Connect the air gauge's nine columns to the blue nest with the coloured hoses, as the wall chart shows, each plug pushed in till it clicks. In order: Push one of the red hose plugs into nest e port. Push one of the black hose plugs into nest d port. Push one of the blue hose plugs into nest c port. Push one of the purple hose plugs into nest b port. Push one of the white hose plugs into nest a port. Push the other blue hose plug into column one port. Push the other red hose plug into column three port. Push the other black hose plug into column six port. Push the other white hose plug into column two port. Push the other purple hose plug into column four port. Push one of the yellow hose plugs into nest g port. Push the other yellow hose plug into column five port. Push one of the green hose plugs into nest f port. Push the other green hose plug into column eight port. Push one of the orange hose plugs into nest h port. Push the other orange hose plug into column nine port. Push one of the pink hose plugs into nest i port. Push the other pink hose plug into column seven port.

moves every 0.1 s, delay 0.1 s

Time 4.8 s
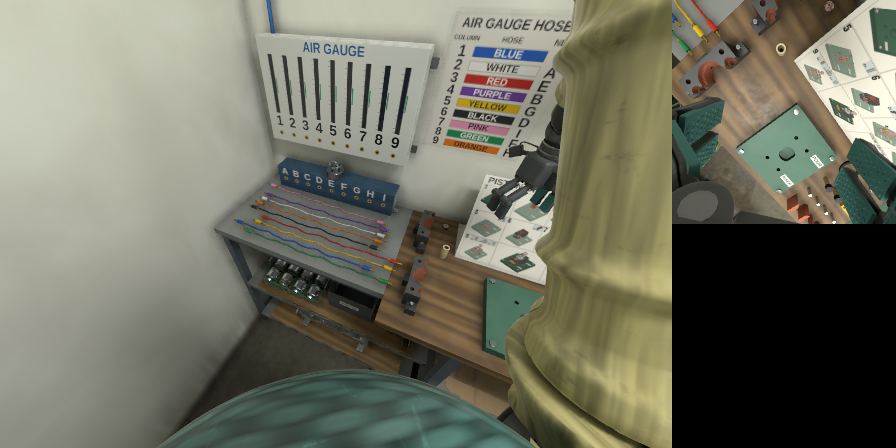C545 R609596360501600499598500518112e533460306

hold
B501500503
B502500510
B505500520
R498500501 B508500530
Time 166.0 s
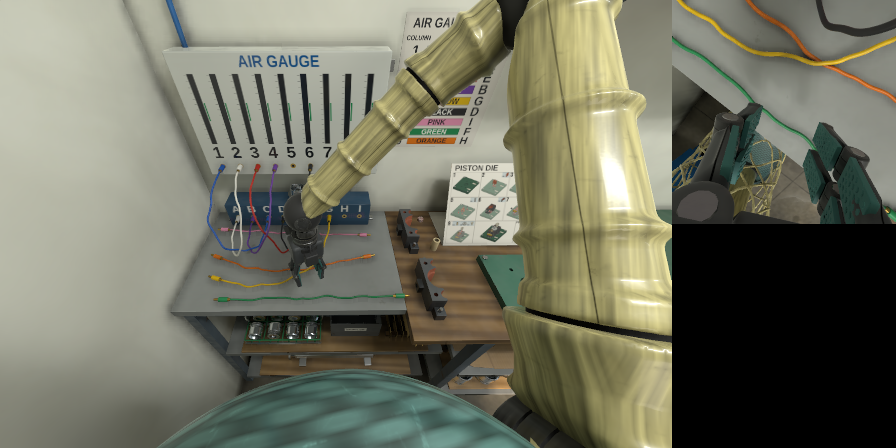C545 R473645348497600498590503544054e556498349

R447504500500484500500e461519511
R447504501500484500500e462520510
R447504501501484500500e461520508
R447504501501484500500e461521507
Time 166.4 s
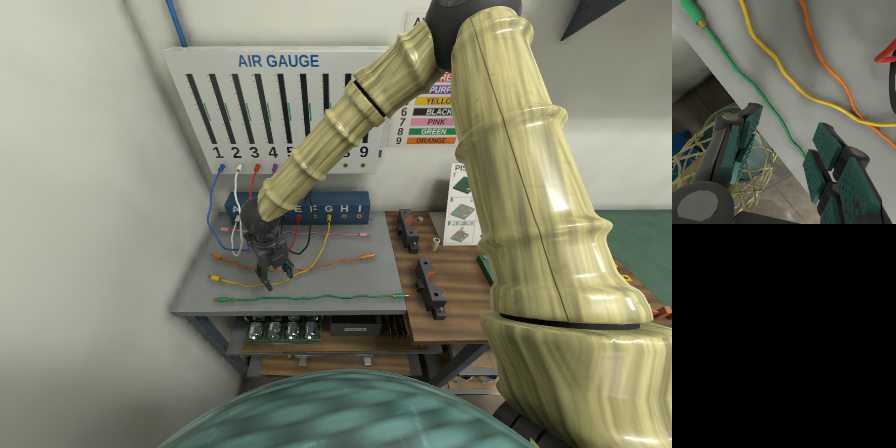C545 R451647348499600498576502564054e539506354

R447505501501484500500e461522505
R446504501501483501500e461522503
R447504502501483501500e462521501
R448504503501484500500e463523501
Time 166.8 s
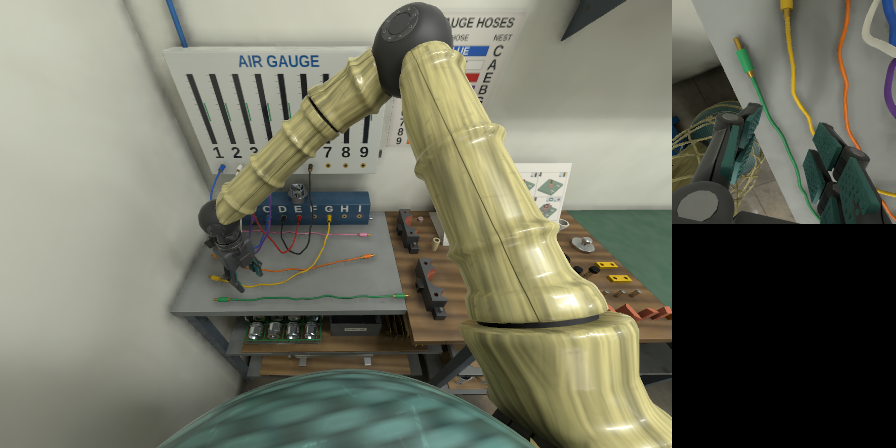C545 R428649349500600499559501581054e522516356

R451505506501485500500e465525500
R458507515501488501500e473525501
R469508524501491501500e482524503
R484507524501495501500
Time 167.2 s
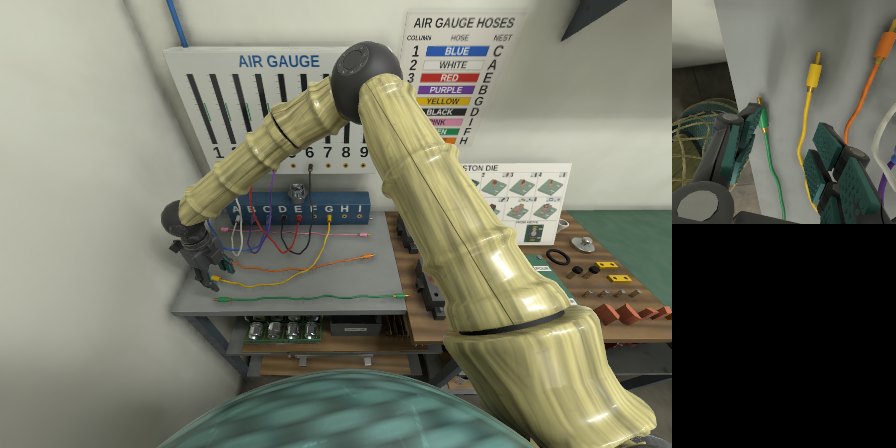C545 R407651352501600499540500592054e507527357

R495505519
R500502511
hold
R501500500500500500500
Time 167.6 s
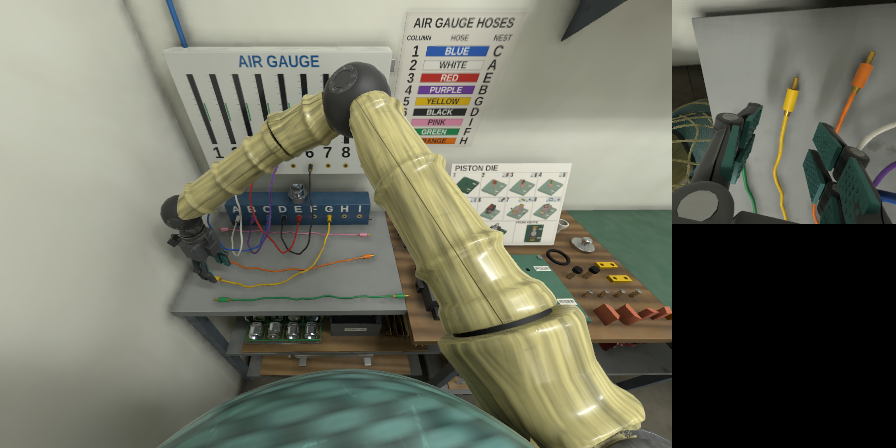C545 R403654360500600500535500594054e505532358

R501500500
hold
hold
hold
R499511500501498501483
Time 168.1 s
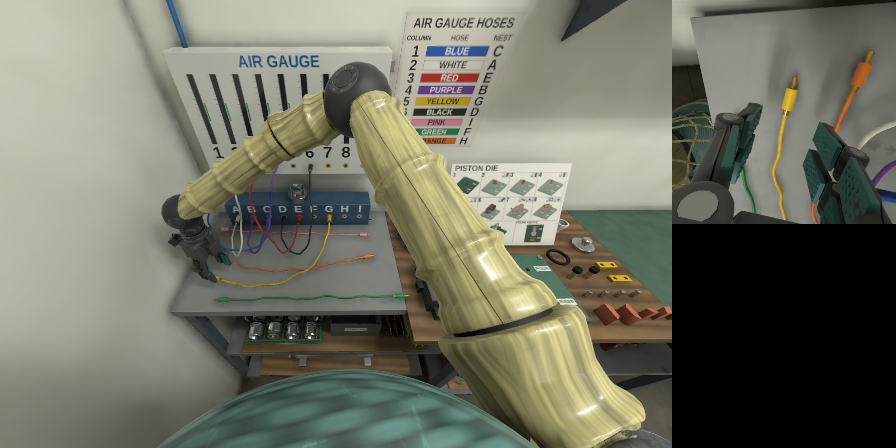C545 R403654360500600500535500594054e505532358

R499522500501496502471
R499527500e497519505
R500525501500497501493
R500522500
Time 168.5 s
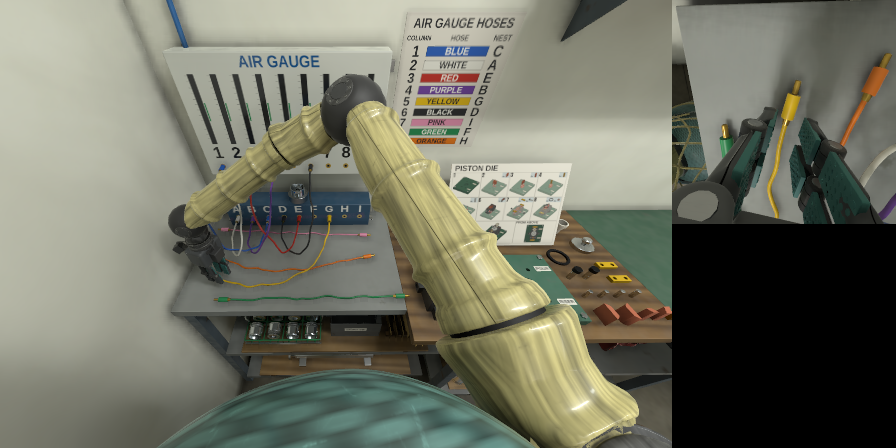C545 R403663360498600500531500595024e504536359

R500517499
R500509499
hold
hold
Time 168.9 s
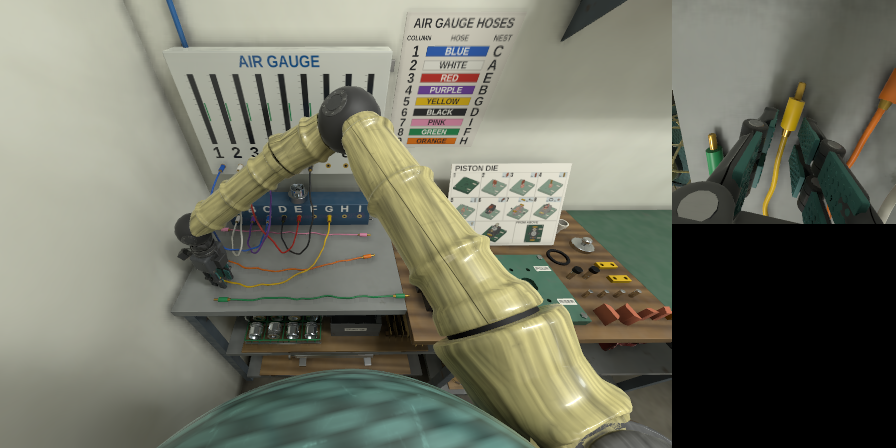C545 R403669360498600500530500595024e503541360

R500500500500500500476
hold
hold
hold
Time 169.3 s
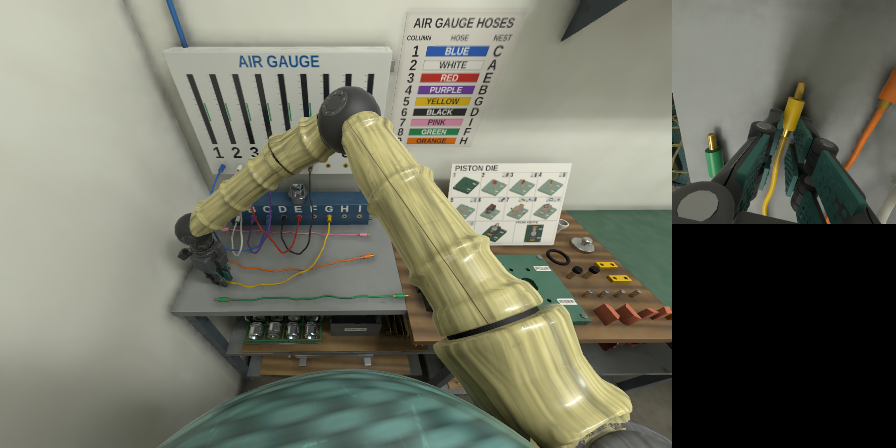C545 R403669360498600500530500595014e502541360

hold
hold
R502484499500502500500
R505469497500504500500e511476497
R512465494500510500500e515472497
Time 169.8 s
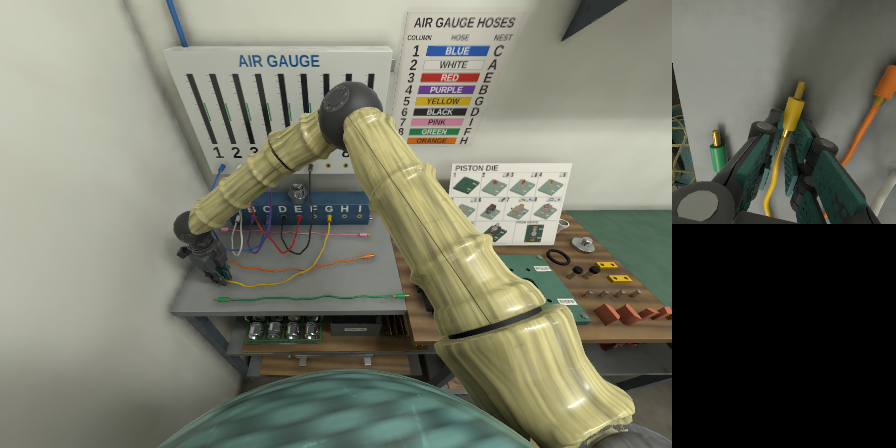C545 R404664360498600501532500595013e503539359

R518472491500516500500e516471496
R521478491500518500500e515471494
R522480490500519500500e515471493
R525478491499519499500e518471493
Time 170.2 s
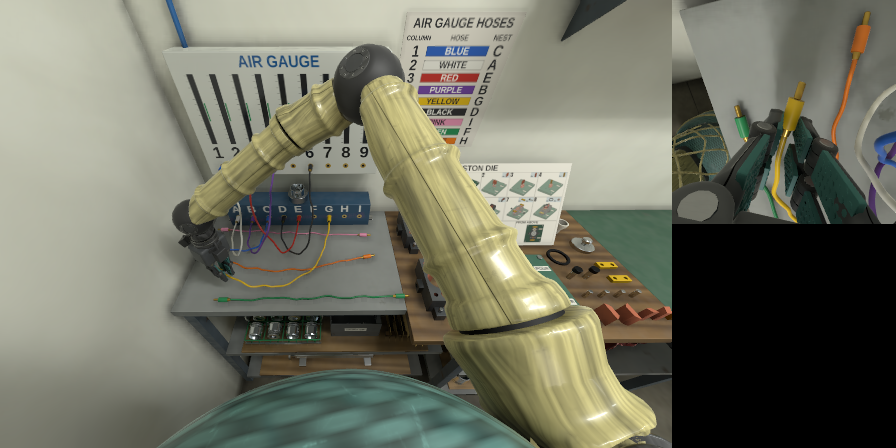C545 R411653356497600502552500585013e509526357

R528476493499519499500e521469492
R532473495500519500500e526468491
R536470497500519500500
R540466499500518500500
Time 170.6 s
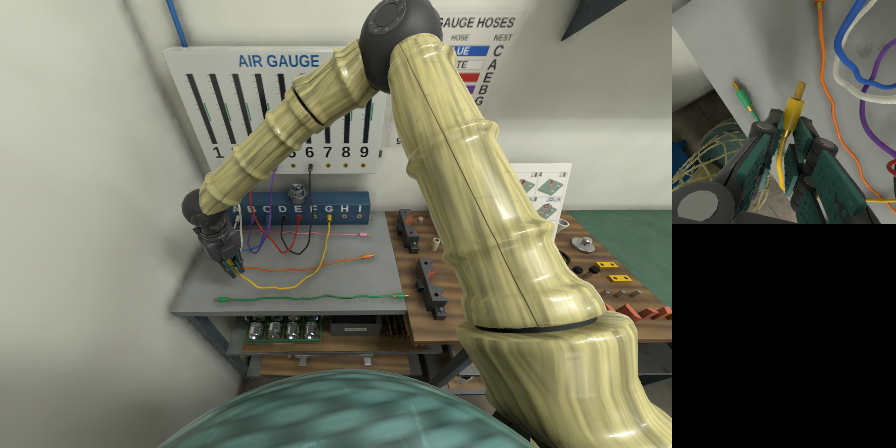C545 R424642353498600503574500567013e519512353

R542464501500517500500e541466487
R542463503500517499500e544468486
R543464504499516499500e544470484
R543463505500516500500e545471481
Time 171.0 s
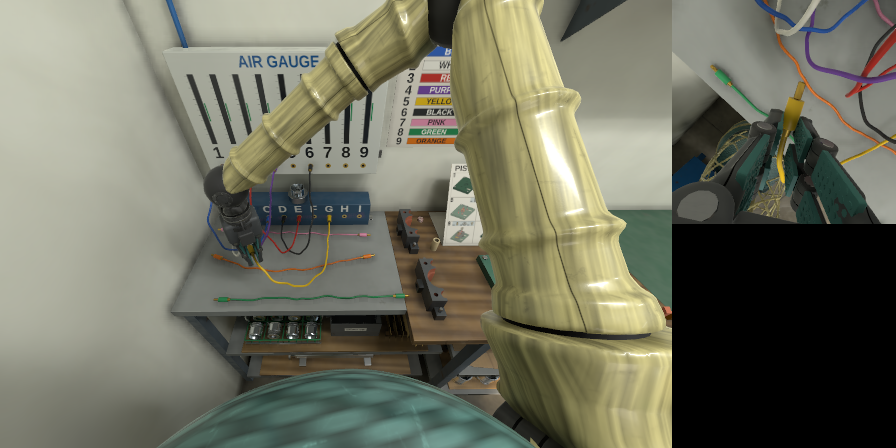C545 R441627354498600504589500546013e535497347

R542463507500516500500e546474480
R540463513500516499500e544479481
R536464522500515499500e540484483
R526468534500514499500e531491489
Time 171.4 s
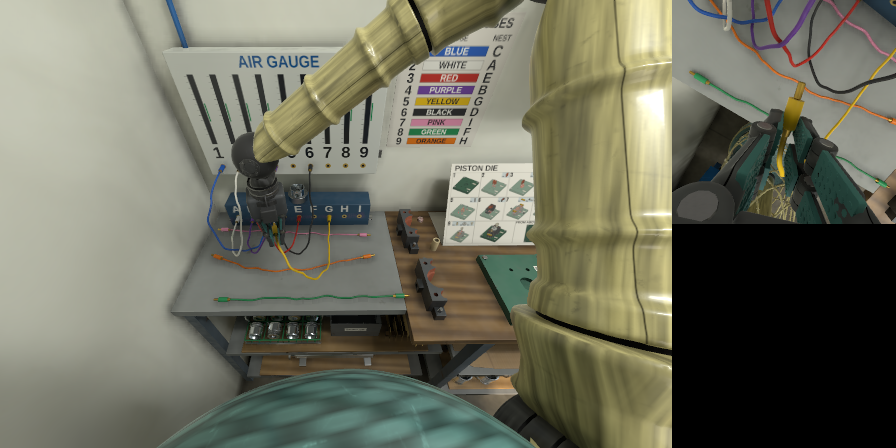C545 R459611358498600504597501524013e555486339

R516472543500512499500e520499496
R506479550500510499500e507505503
R498485554501507499500e496509509
R492490555501505500500e489512513
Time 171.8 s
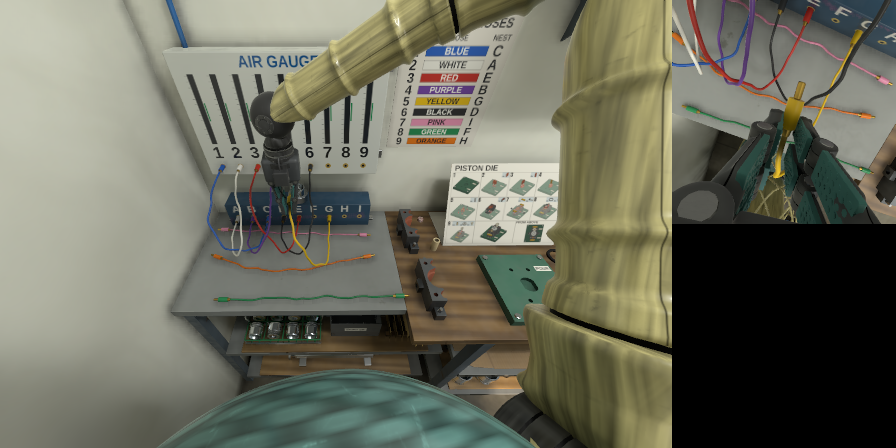C545 R465600377500600504600500507013e565485336

R490492555501504500500e485514515
R491498552501504500500e484517516
R493505548502503500500e485519516
R496512541e486519516
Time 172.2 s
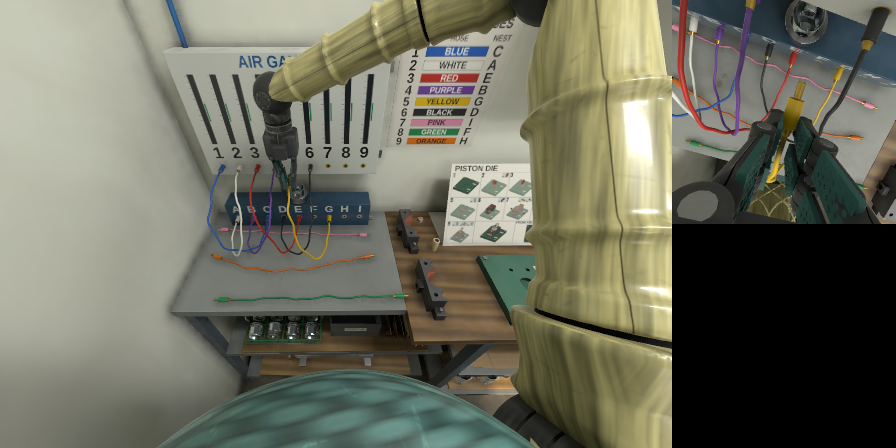C545 R462598399500600504600500501014e560491343

R497515535e488518515
R498515525501500500500e491515512
R499512516
R500506508
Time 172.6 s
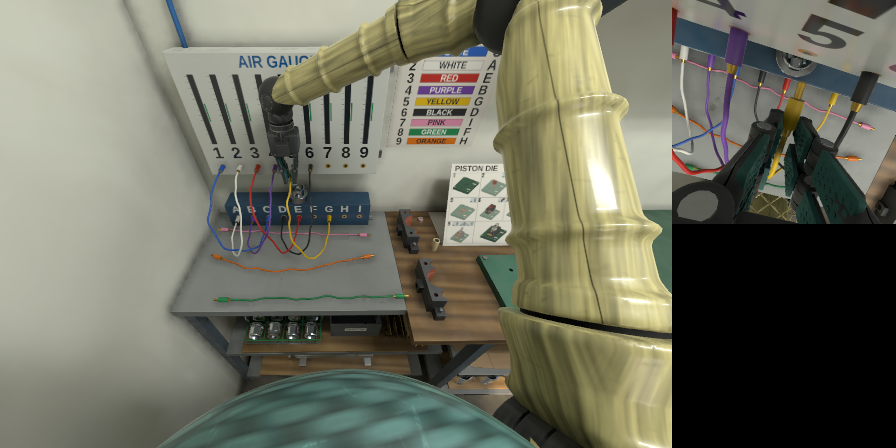C545 R462604413501600505600499500014e555499349

hold
hold
hold
hold
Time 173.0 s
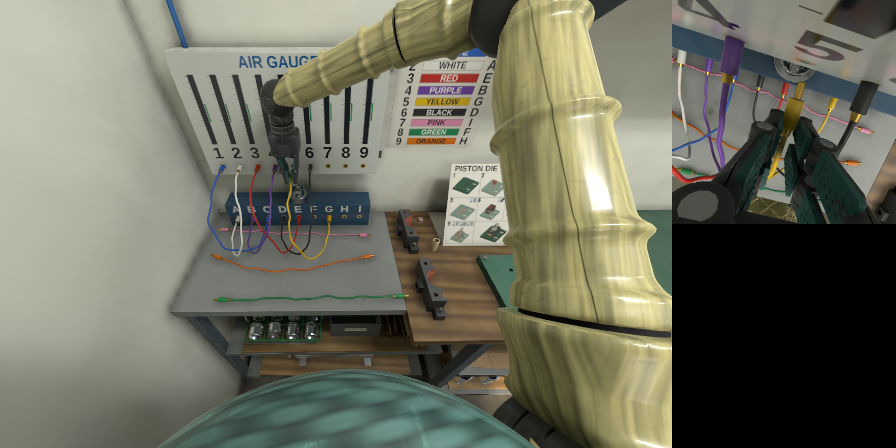C545 R462605414500600506600500500013e554500350

R498499504
R497499507
R497499508
R499500507
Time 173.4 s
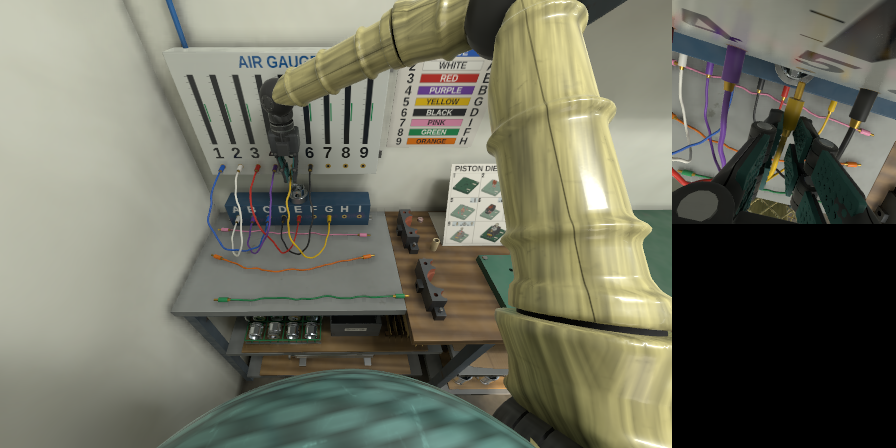C545 R461605416501600505600500500013e553501351

R500501506
R500503506
R500502506
R500500506
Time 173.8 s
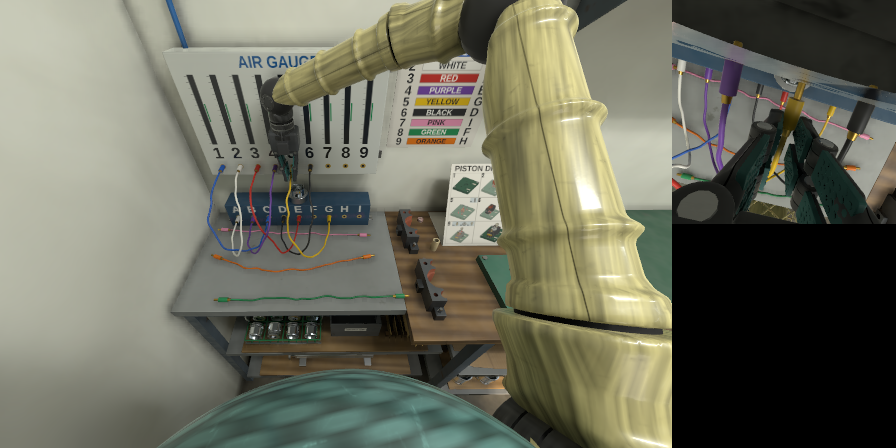C545 R461606419501600505600499500014e552502352

R500500506
hold
hold
R500499506504500500500
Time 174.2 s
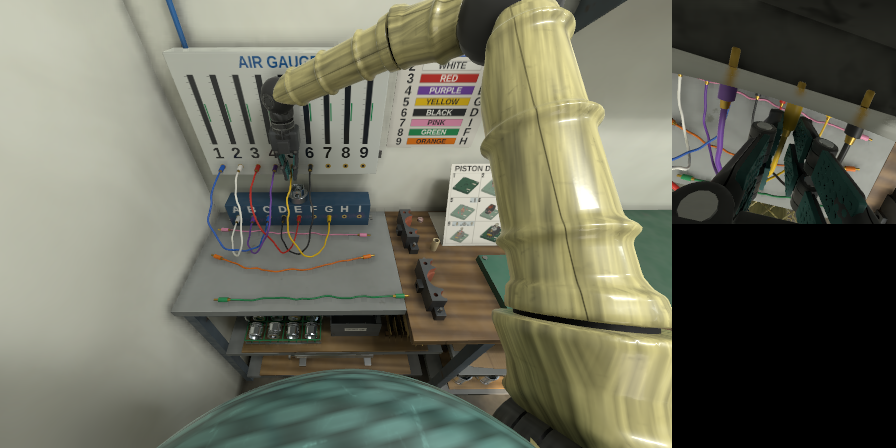C545 R461606420501600505600499500014e552503352

R499499511506500500500
R499499512505500500500e500500499
R499499515504500501500
hold
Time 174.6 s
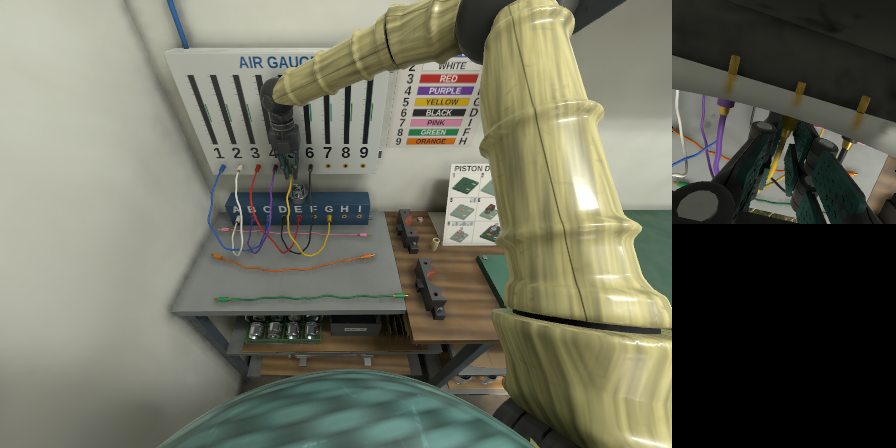C545 R461605422501600509600499499014e551503353

hold
R500499504
R500499502
R500500501
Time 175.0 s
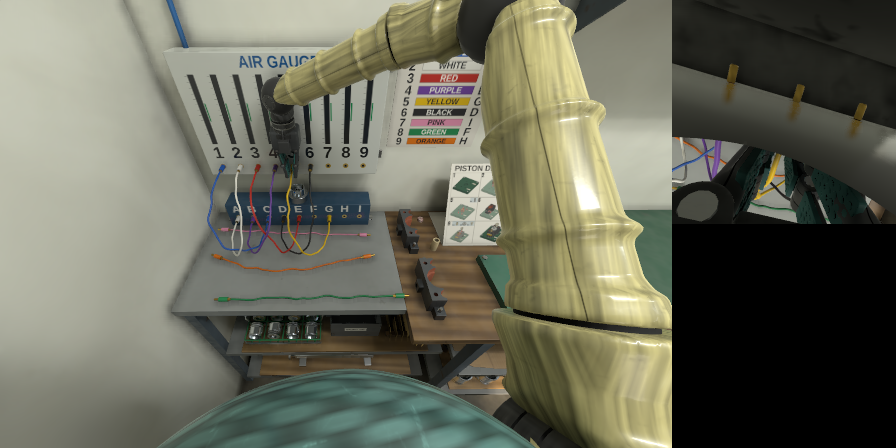C545 R461605423500599511600500500014e552502352

hold
hold
R500500500
R500500498500500500514
hold
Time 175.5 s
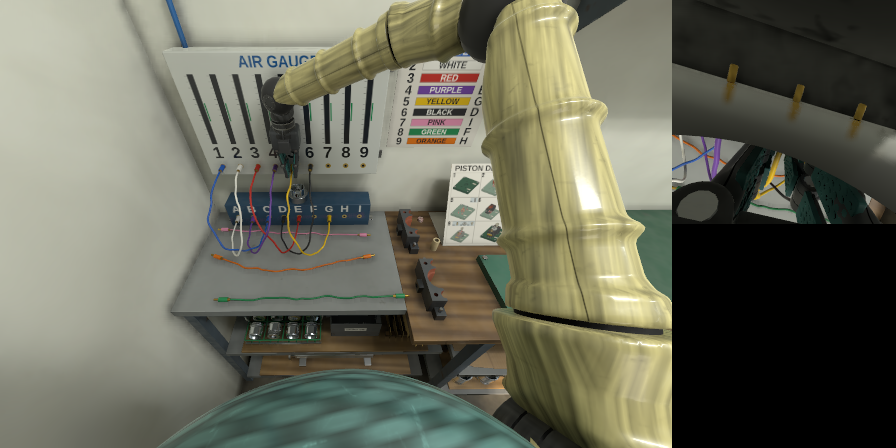C545 R461605423500599511600500500014e552502351

hold
R499499499
hold
hold
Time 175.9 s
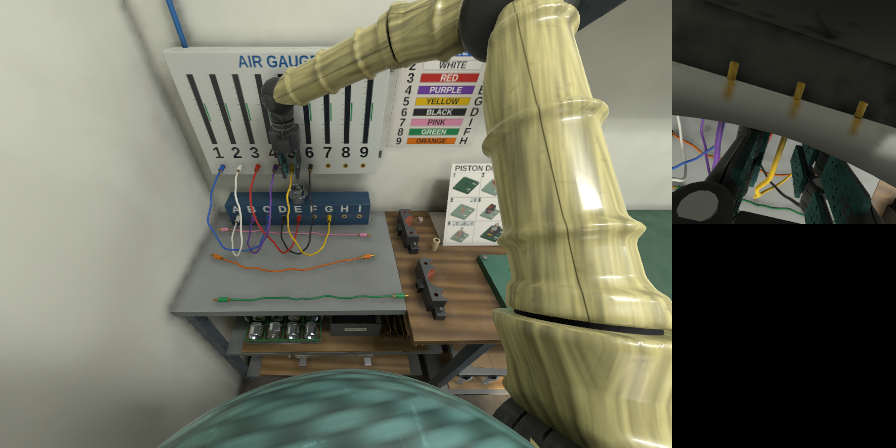C545 R461605422500599511600500500028e552502351

hold
R502484489496501500500
R506471478492504500504
R515472472493509500500e520484488
R523484471496514500507e524483486
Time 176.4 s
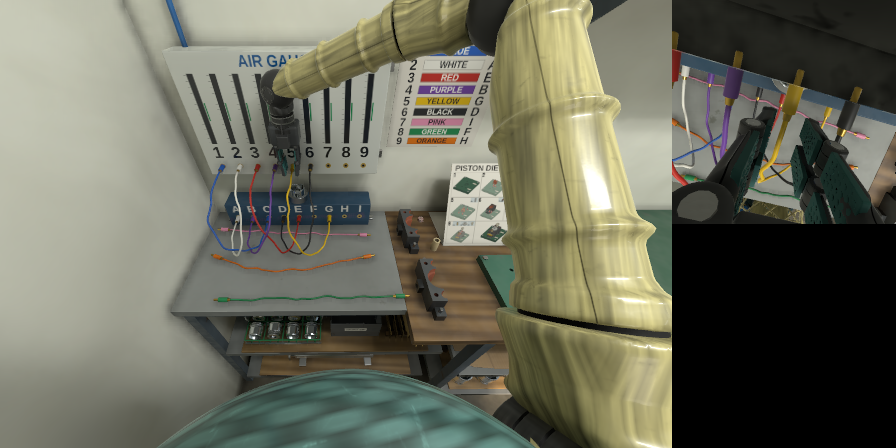C545 R462599418500600506600500497028e554499349

R527494473498517500500e524481483
R528498474498519500503e523481482
R528499474498519500500e522482482
R528499475499518500504e521482481
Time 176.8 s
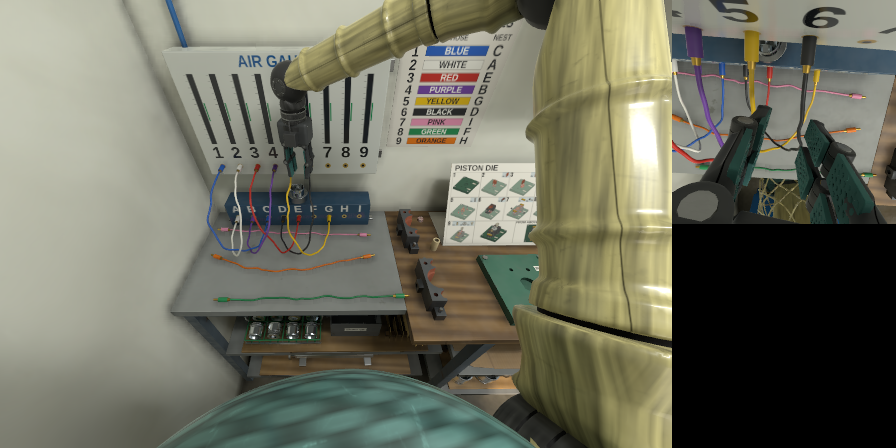C545 R472595406500600502597500474038e564491342

R528500476499518500500e520483480
R528500476499518500503e519483480
R528500476499518499500e518483479
R528499475499518499503e518484478
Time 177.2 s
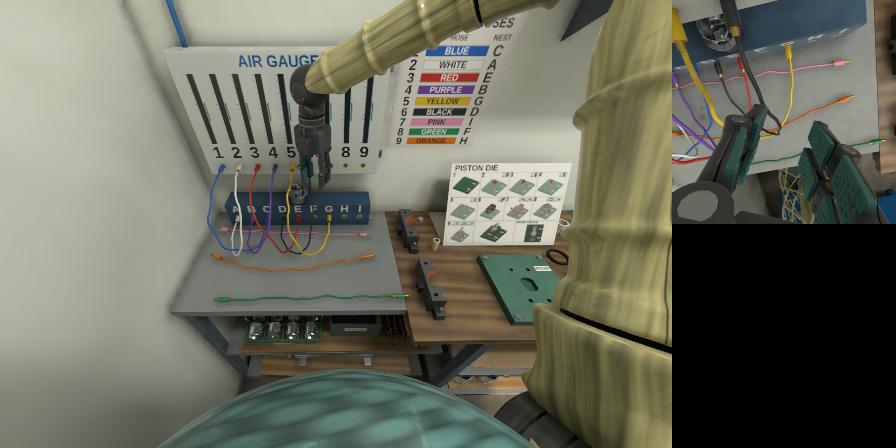C545 R484595396500600501586501449045e573483333

R527500475500518500500e517485477
R528501475500518500500e516485477
R529504475499518500503e516486478
R529507474499518500505e515487478
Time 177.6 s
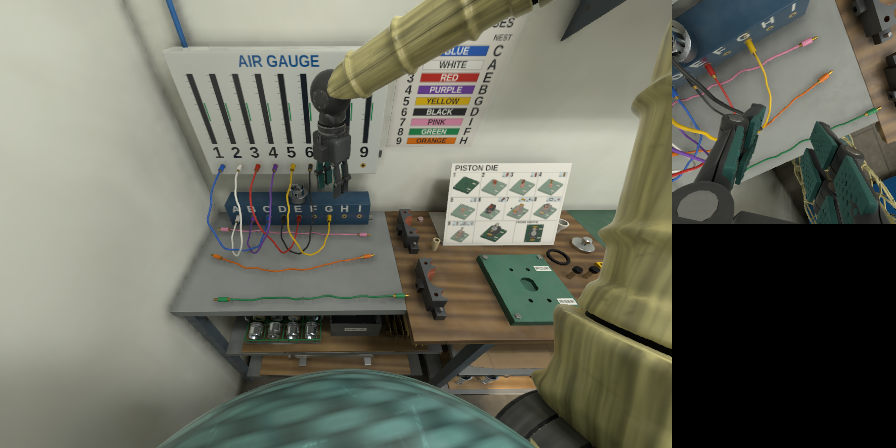C545 R496595385500600501569501428048e580476323

R530511473499518499500e513488478
R531514472499518499500e512489478
R532520472500517500500e510490481
R533525472500517500500e507491483
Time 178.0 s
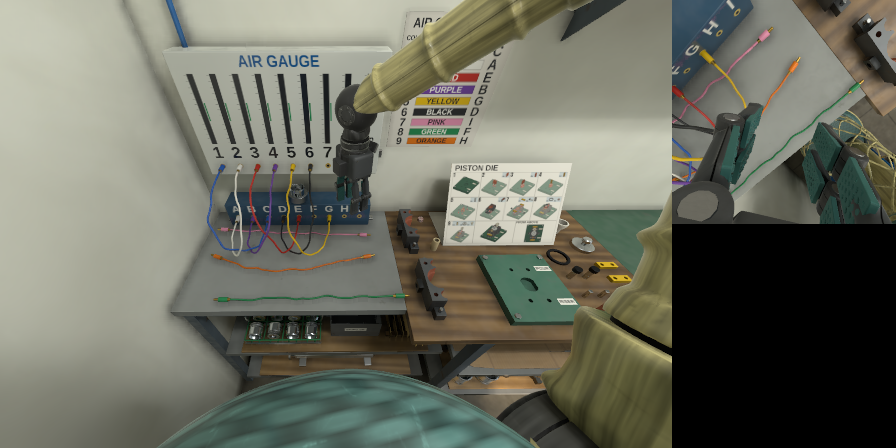C545 R509600373501600500547500412053e586471314

R532530472499515500500e503493488
R530533473499514500500e498495493
R529535474500513499500e494496498
R528536475500513499500
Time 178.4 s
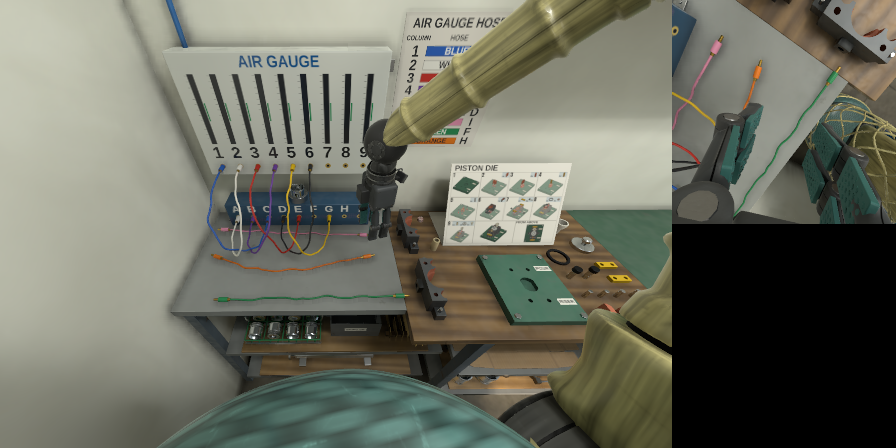C545 R523612361500600500525500403053e588468308

R528536475500512500500
R527537475500512500500e479498507
R524540478500511500500e471502516
R519543483500508499500e459507526
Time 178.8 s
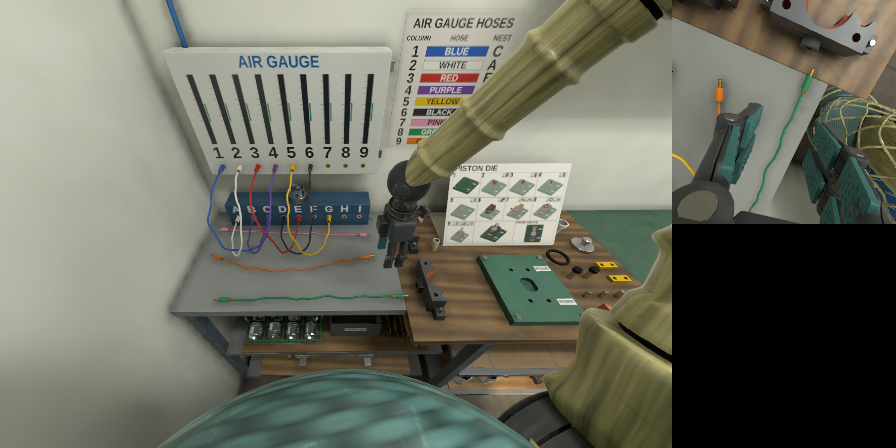C545 R535628350500600500507500400053e582467310

R512545489500505499500e447513535
R506544493500503500500e436518538
R502533497e443517529
R501521499e462513518
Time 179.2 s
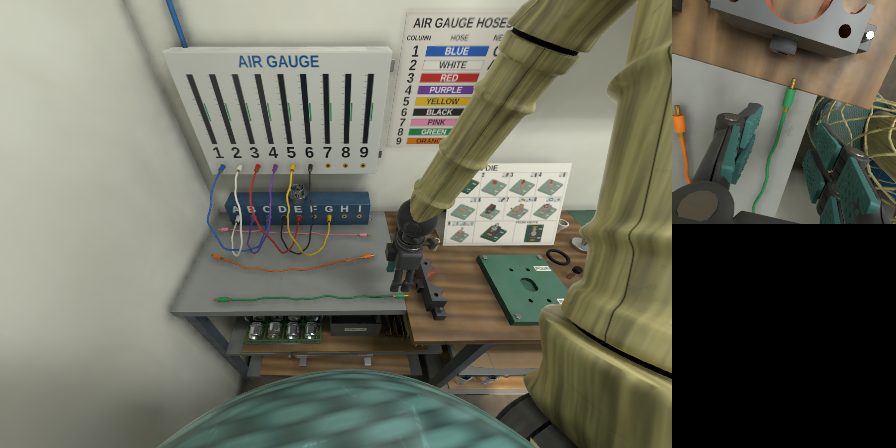C545 R541648344500600499498499400053e561472324

R501509500e482506508
Re493502502
hold
hold
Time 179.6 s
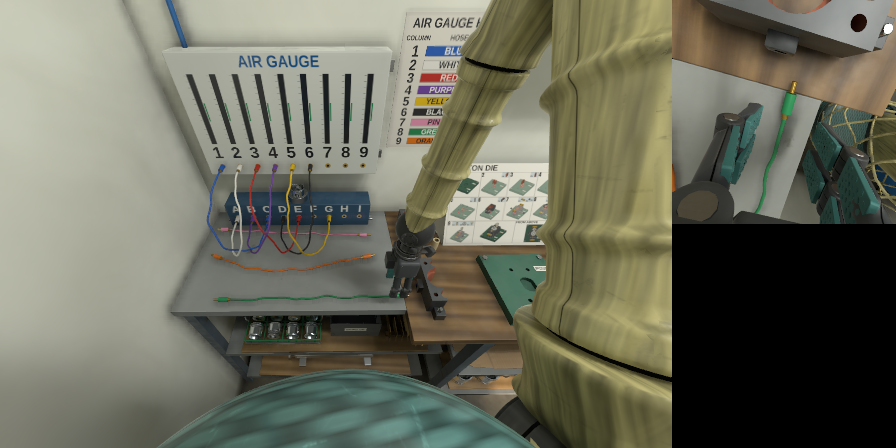C545 R541653344500600500498500400053e551476329

hold
hold
R500511499500499500484
R499522499500497500472
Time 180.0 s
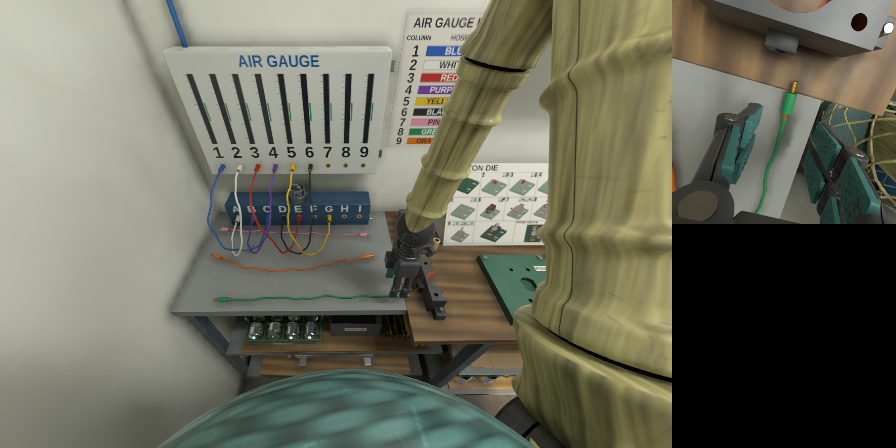C545 R541653344500600500498500400053e551476329

R498527500499497499500
R499525500500498499494
R501521499
R500516499500499500500
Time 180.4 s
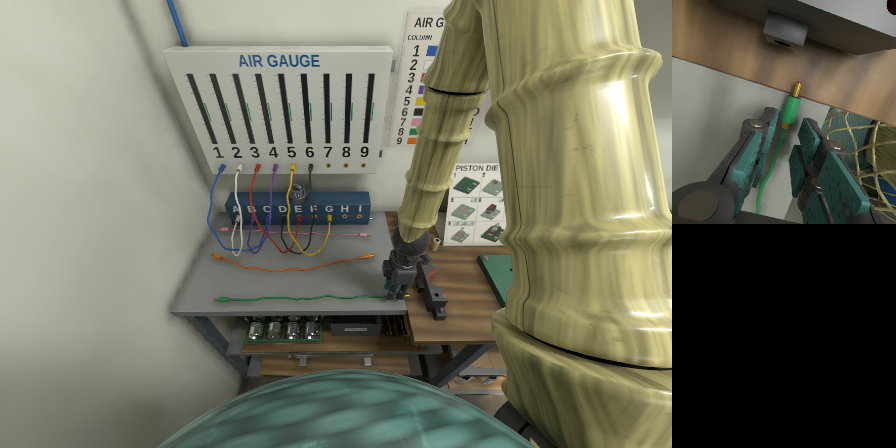C545 R541663344500600499501499400024e538485337

R499509500
R500504500
hold
R500499499501500500476
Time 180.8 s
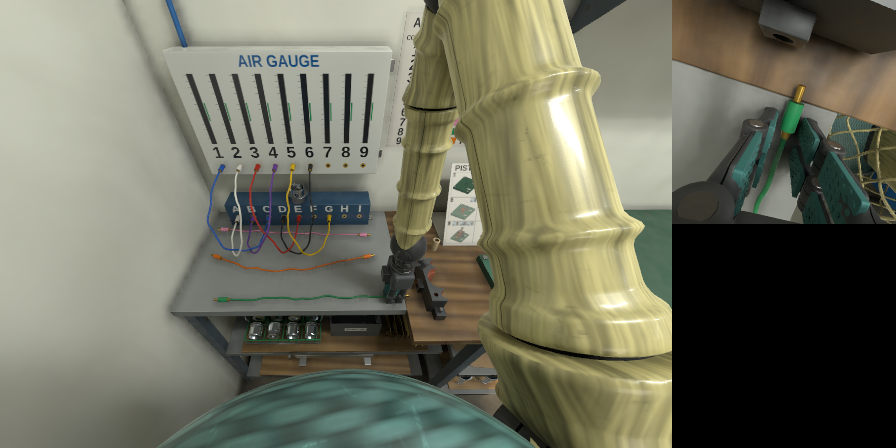C545 R541668344500600499502499400024e532490341

hold
R499500500500500500500
R500500500
hold
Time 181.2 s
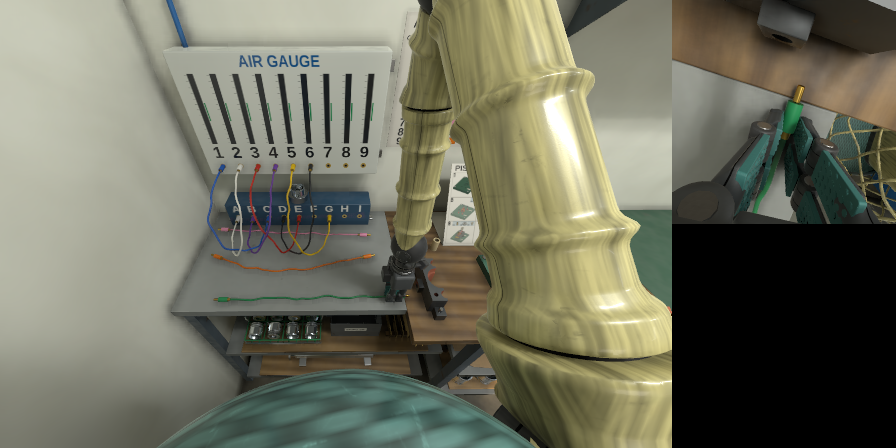C545 R541668344500600500502500400014e531490341

hold
hold
R499484500
R497468502500498500500
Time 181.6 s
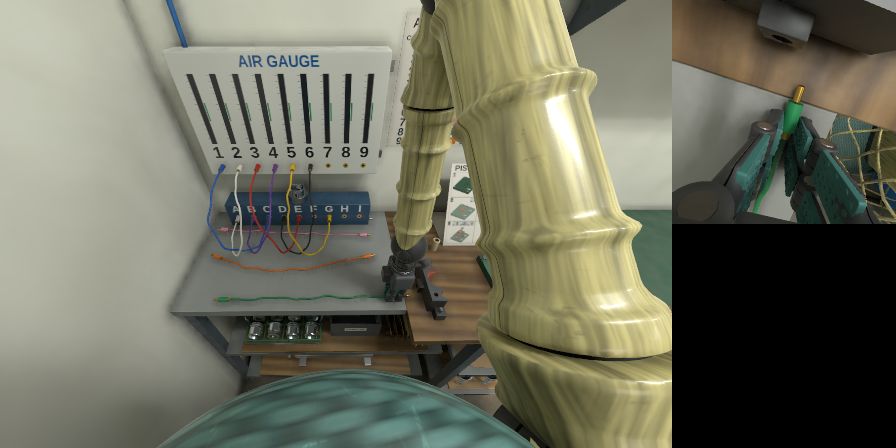C545 R541668344500600500502500400013e531490341

R492459508501493501500
R485458514502489501500
R481457519503486500500e551472468
R478457521503485500500
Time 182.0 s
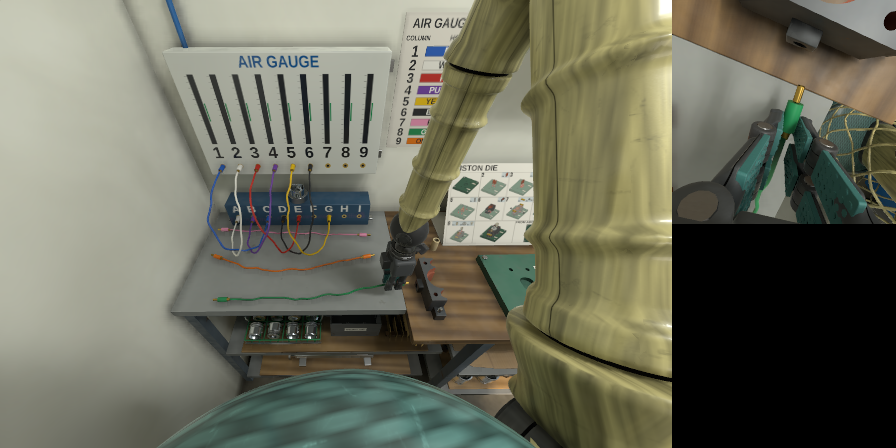C545 R537652347500600501511501401013e549476329

R478457521503484501500
R479457521503484502500e552492477
R478459522504484502500e548497481
R477462522504483502500e541502487
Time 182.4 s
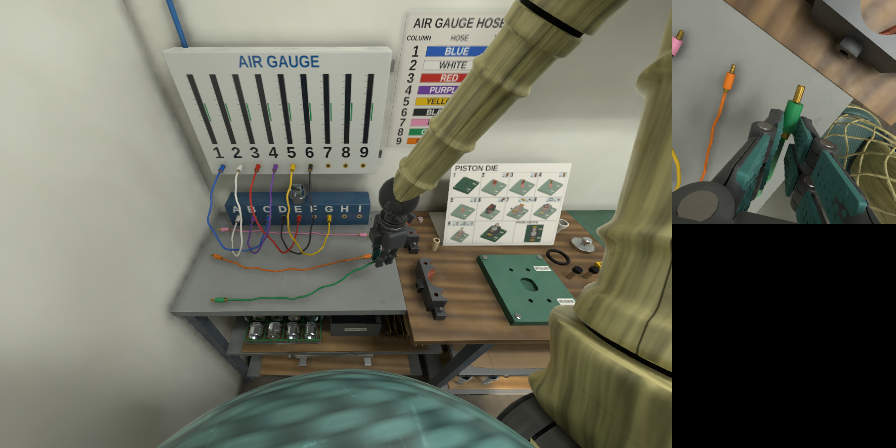C545 R529634356498600506534506406013e570469317

R476470523503483502500e532507496
R475478523503483502500e524511504
R475487523503482503500e517514511
R476492523503482503500e513516515
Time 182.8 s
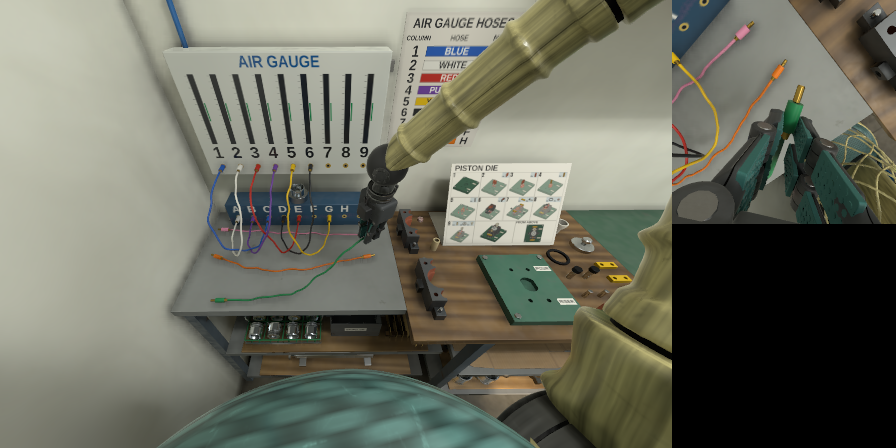C545 R519620366494599510556512418013e585471314

R476496523503483503500e512519519
R476499523503483503500
R476501523503483504500
R476503522503483504500
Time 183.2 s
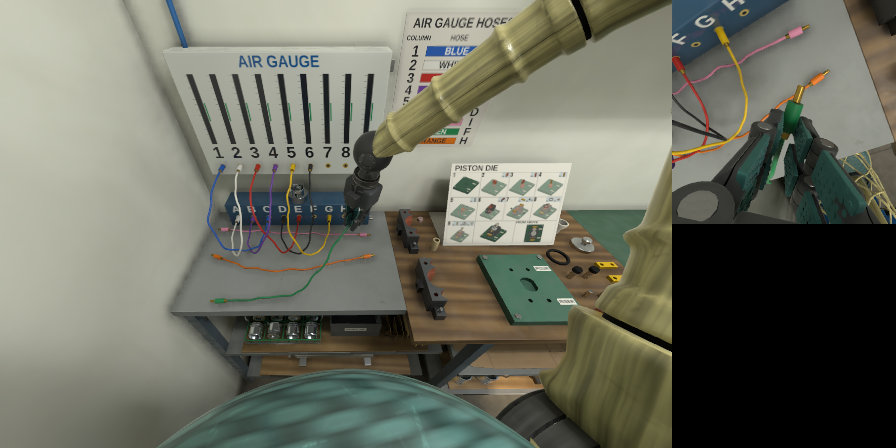C545 R509618376487599511575517436013e589478322

R475504522502482504500e509528525
R475506522502482504500e510532527
R476512522502483504500
R477518522502483504500
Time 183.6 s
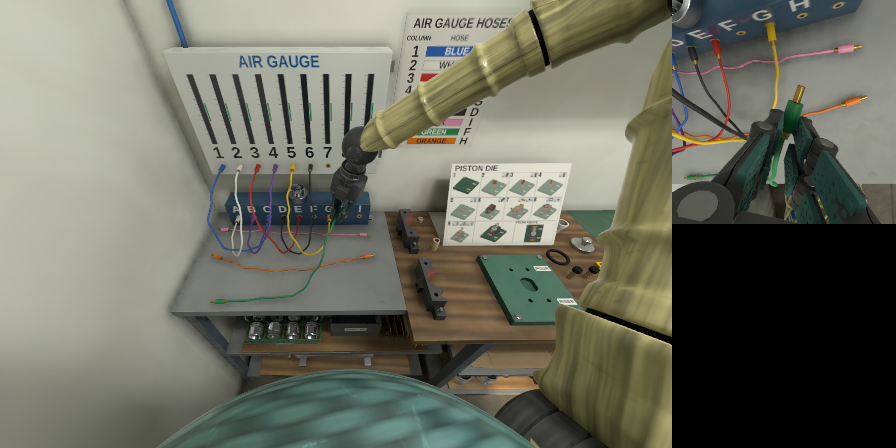C545 R498620386479597510588523458013e593490332

R477526521501483504500
R478533520501484504500e497543531
R479539518501486504500e495545530
R481540517501487504500
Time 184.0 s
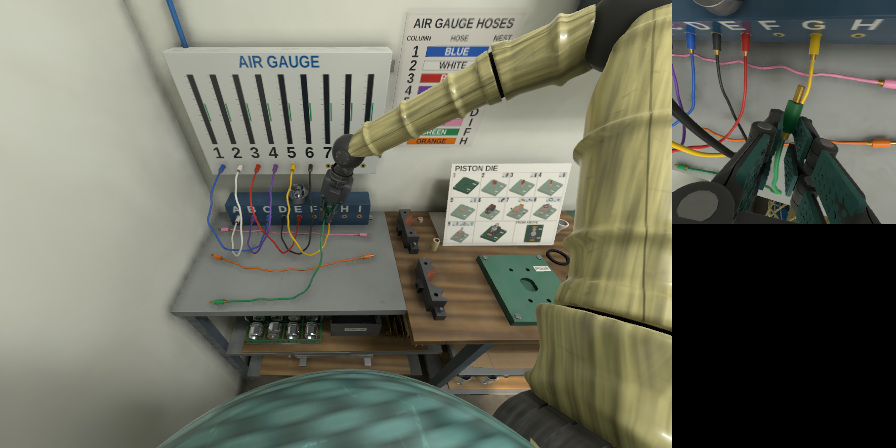C545 R489631396473596505594528482013e592506345

R483539516501489504500
R484537515501492503500
R486534515500495501500e487531518
R488531515500498501500e487527515
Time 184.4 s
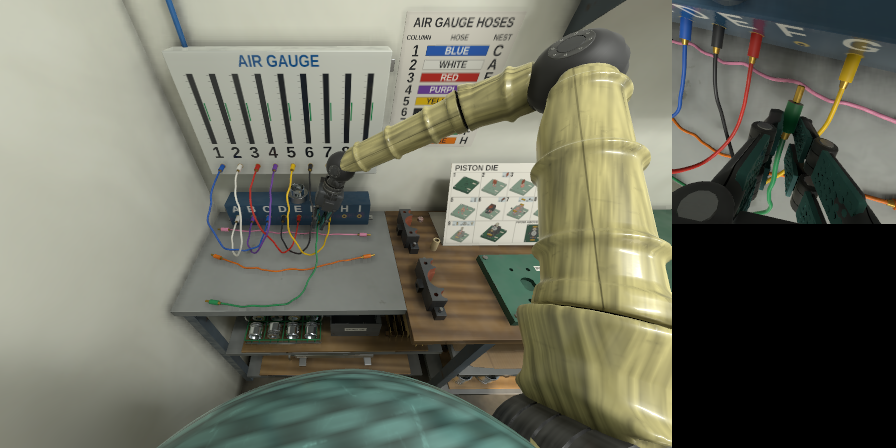C545 R482647403467595501595533498013e587523356

R491524512e489520511
R494516507501500500500e491512507
R497507503e495505503
Re498501501
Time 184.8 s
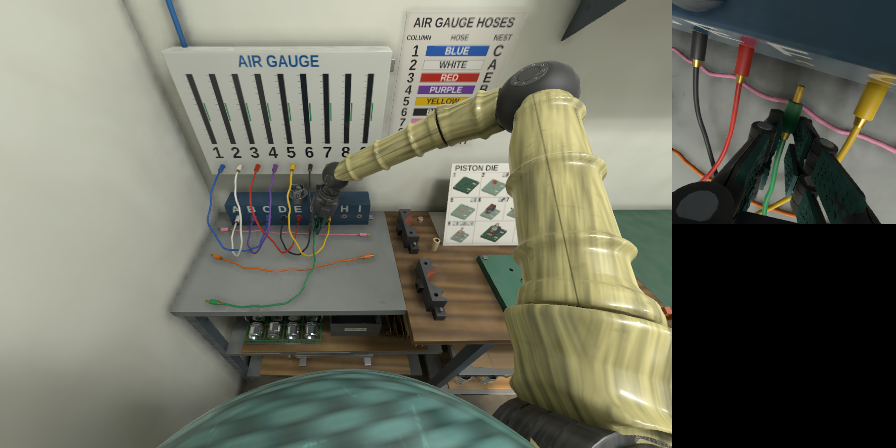C545 R478658408467594500594533500013e583533361

hold
hold
R499500504
R497499508
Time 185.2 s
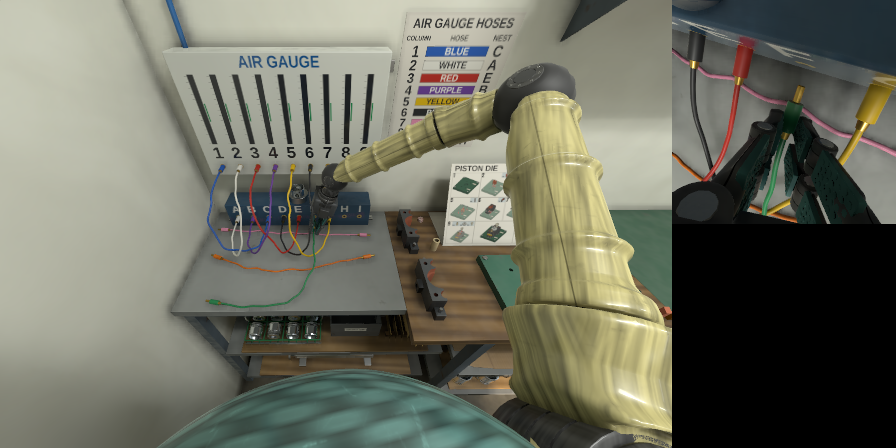C545 R478659408467594500594533500013e582533361

R497499509
R499499507
R500501506
R500502506
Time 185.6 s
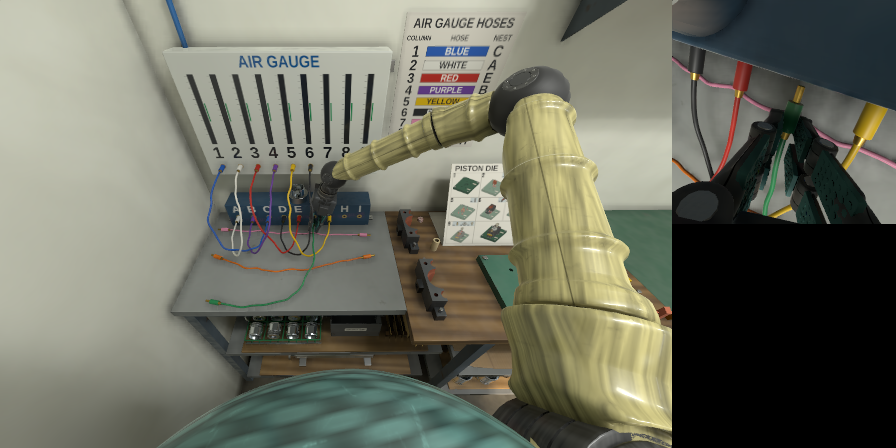C545 R477658412467594500594533500013e581534362

R499502506
R499500505
hold
R500500503
